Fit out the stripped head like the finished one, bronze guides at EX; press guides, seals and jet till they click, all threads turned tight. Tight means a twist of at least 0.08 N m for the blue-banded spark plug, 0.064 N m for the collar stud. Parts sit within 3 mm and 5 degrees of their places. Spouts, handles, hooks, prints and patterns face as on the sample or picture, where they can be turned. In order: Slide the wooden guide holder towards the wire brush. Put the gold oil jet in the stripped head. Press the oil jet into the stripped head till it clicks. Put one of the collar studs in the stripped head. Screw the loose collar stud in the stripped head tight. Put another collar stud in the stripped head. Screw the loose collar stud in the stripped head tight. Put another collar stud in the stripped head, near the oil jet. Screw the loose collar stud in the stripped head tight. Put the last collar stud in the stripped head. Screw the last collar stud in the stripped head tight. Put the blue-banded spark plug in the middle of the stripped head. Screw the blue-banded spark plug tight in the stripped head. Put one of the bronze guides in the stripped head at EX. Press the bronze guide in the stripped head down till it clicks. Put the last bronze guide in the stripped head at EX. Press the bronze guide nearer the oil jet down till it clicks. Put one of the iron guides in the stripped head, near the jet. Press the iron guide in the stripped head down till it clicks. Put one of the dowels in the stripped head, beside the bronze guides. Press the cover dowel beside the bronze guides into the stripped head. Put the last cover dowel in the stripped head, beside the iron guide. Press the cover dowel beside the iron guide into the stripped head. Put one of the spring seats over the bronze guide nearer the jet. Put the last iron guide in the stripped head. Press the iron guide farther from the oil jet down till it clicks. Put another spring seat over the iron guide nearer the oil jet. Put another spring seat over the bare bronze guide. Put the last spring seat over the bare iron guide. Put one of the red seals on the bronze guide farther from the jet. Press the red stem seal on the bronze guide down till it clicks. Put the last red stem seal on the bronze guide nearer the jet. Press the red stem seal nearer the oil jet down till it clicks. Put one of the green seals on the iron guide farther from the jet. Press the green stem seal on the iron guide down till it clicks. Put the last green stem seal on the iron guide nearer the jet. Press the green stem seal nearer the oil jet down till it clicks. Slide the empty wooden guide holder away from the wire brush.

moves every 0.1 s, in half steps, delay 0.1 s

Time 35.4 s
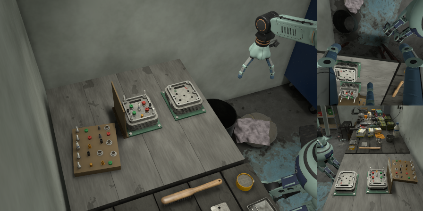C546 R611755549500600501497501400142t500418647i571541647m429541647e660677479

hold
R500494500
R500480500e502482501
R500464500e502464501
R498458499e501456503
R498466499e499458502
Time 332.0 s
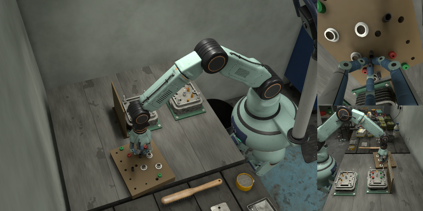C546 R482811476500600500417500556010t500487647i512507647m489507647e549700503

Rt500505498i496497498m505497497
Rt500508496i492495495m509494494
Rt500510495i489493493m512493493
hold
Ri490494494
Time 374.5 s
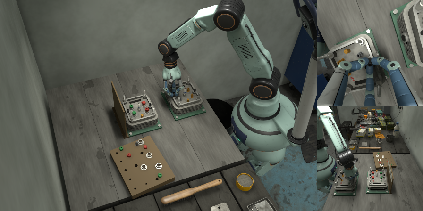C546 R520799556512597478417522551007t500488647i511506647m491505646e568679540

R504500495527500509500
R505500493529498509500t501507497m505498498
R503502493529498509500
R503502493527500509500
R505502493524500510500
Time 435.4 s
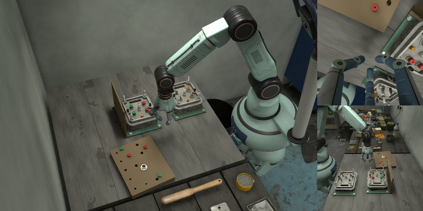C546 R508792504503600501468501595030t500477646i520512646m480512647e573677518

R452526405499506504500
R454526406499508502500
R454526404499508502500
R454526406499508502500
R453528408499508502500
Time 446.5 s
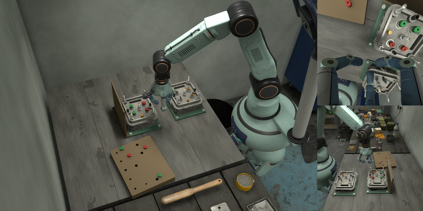C546 R504784520500600500484500599030t500474633i519511632m482511633e577674523

R479500461i499499499m501499499
R480500460t500505498i496497498m505497497
R481500460500502500500t500501500i500500501m499500500
R481500462i501501501m499501501
R481502462i502501501
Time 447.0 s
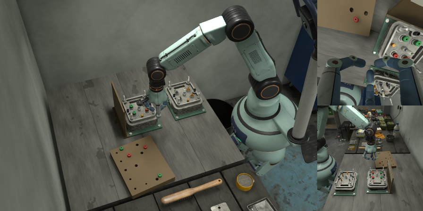C546 R499784509501600501486499599023t500480632i517510632m484509632e572677520

R481504462497502501500
R481506460
R481510462500502500500
R481512462
R483514463
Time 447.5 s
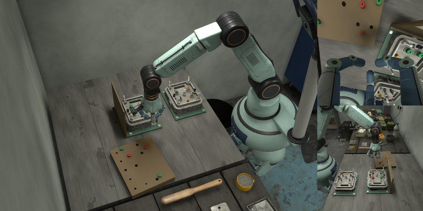C546 R493786499500600500487500599026t500479633i518510633m482511633e567680516

R484516465
R483522467499502502500
R483524467
R485528468500502500500
R487530473
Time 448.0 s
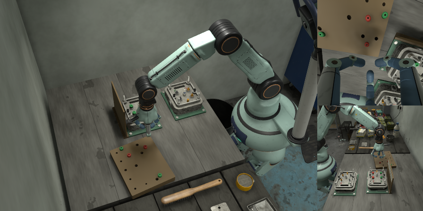C546 R489791489500600500488500599026t500479633i518510633m482511633e561686511

R490534477
R492538482500502500500
R494542489
R496542494
R501540498
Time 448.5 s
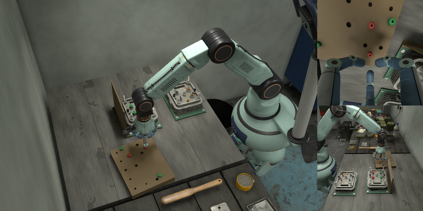C546 R486802484501600501490499599026t500479633i518510633m482511633e555692508

R500536500
R500522500
hold
hold
R500518500
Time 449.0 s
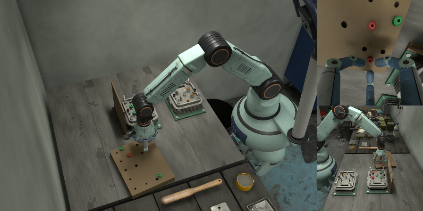C546 R486808484500600500490500599026t500479633i518510633m482511633e552695507

R500534500
R500536500
R500526500
R502514501
R500504500
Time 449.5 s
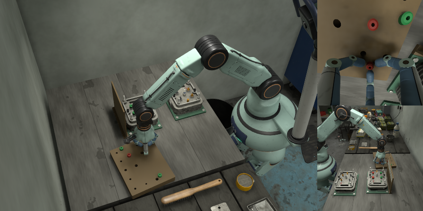C546 R486815484501600500490500599026t500479633i518510632m482511633e550698506

hold
Rt500506500i496498500m504497500
hold
Ri496498500m504497500
Rt500504500i496498500m504497500
Rt500503500i496498500m504498500
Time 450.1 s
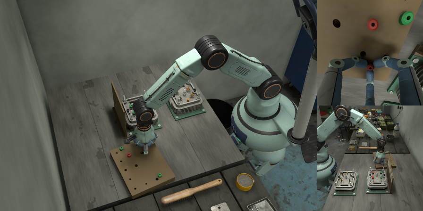C546 R486815484500600500490500599017t500484632i515508632m486508633e550699506

Rt500499500i499500500m501500500
Rt500501498i497498497m504498497
Rt500504497i493496495m507496495
Rt500506496i492495494m509495494
hold
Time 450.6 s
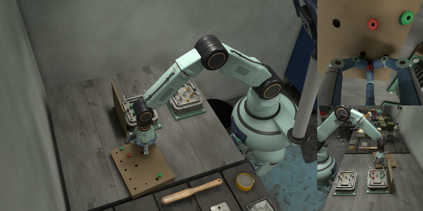C546 R486815484500600500490500599013t500485632i513507632m488507632e550699506

Rm507496495
hold
hold
R503478503
R507454509
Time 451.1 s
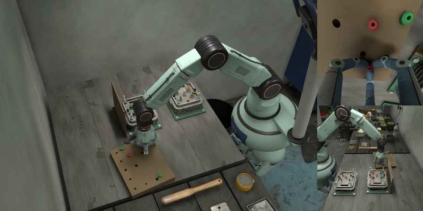C546 R486815484500600500490500599012t500486631i513506631m489507632e550699506

R517434526
R529426546
R538428561
R544436567500500500500
R546444572
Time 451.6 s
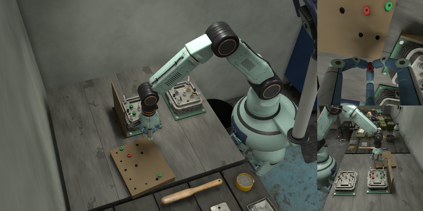C546 R492798493500600500490500599012t500486631i513506631m489507632e560686512

R547450577
R548456579
R552464581
R555476584
R556484587
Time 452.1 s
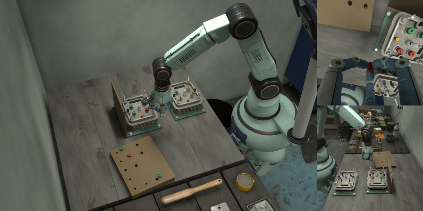C546 R506785514499600500490500599012t500486631i513506631m489507632e577674521

R554492586
R555498589501500498500i492497495m506495495
R555502589
R556502587
R556500587
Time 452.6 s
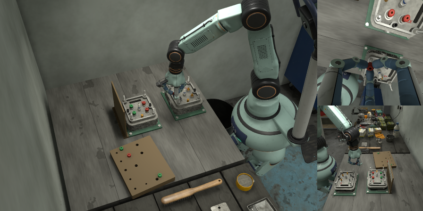C546 R521783538500600499490501599012t500486631i513507631m488506632e589669526

R554502586
R554514586
R550528580
R538550561
R523568539
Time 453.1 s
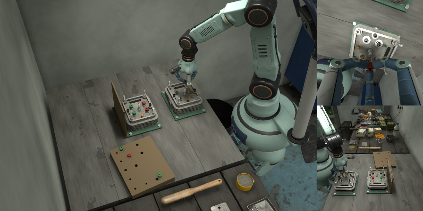C546 R536786562500600499490501599012t500486631i512507631m488506632e593667530

R512566520
R504550506
R500526500
hold
hold
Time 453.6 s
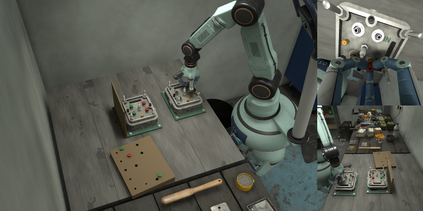C546 R540800567501600500490500599012t500486631i512507631m488506632e584671535

hold
R500504500
R500506500
R500506500i493496496
R501506498
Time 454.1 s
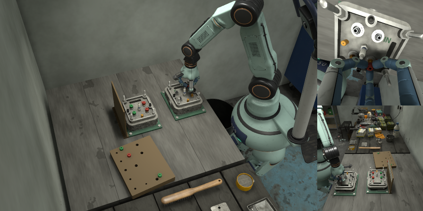C546 R539801567500600500490500599012t500486631i512507631m488506632e583671536

R501506498
R500506500
R500508500
R500506500
R500504500
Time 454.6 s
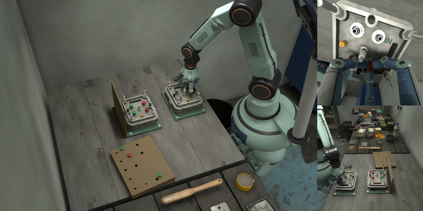C546 R539803567500600500490500599012t500486631i513507631m488506632e582672536

hold
hold
hold
Rt500502499i497498498m504498498
Rt500501500i499500500m501500500
Rt500498500i502501500m498501500
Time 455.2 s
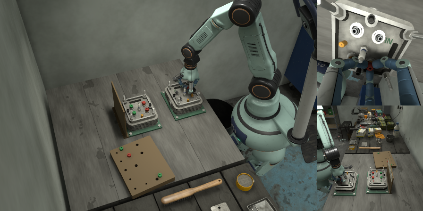C546 R539803567500600500490500599012t500486632i513507632m488506632e581672537

Rt500497500i503502500m497501500
hold
Ri501501500
Rt500499500m499501500
Rt500499500m499502500
R500496500i501501501
R500488500t500499501
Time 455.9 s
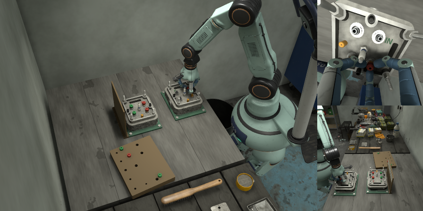C546 R539803567500600500490500599019t500482632i516509632m485508632e582672537

R500482500
R500482500
R497488501
hold
hold
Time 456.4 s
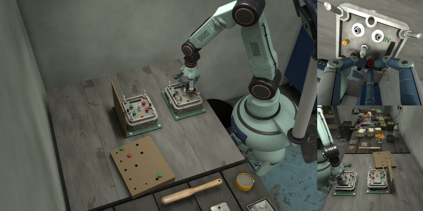C546 R539800567500600500490500599021t500481633i516510633m484509632e584670535

Rt500505500i496497500m504498501
hold
Rt500505500i496497500m504498500
Rt500505500i495498500m505497500
Rt500504500i495498500m505497500
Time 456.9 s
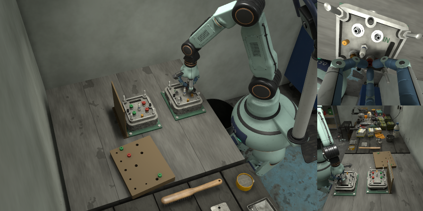C546 R539800567500600500490500599012t500486633i513507633m488507633e584671535

Rt500505500i495498500
Rt500505500i495497500m505497500
Rt500505500i495497500m505497500
Rt500501499i499499499m501499499
R500504500t500503498i496497497m504497497
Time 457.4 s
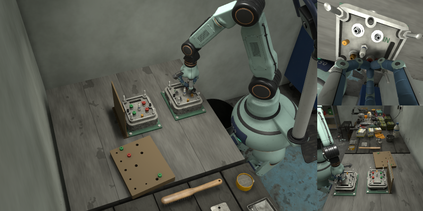C546 R539800567500600500490500599000t500493634i507504634m493504634e584671535

R500510500t500504497m505497496
R500514500t500504498
R500518500t500505497i494497496m506496496
R500524500t500508495i490495493m510494493
R500528500t500509494i487493491m512492491
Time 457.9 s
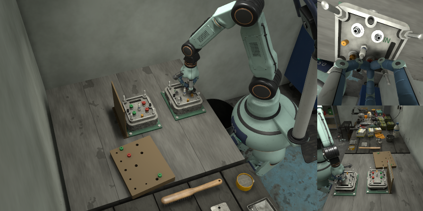C546 R539801567500600500490500599000t500493632i508504632m494505632e583671536

R500532500t500509496
R501532498t500508497i488494494m511493494
R501532498
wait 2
R501498498
R499464497
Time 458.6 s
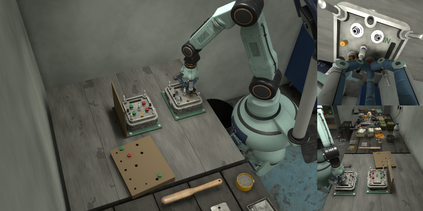C546 R539801567500600501489499599000t500494630i507503630m494504630e583671536

R490434487i488493491
R480424470i489493491
R460444445t500502497i494497494m505496494
R442470425t500492500i504502498m495502498
R433488415498498499500t500486501i511506500m488506500
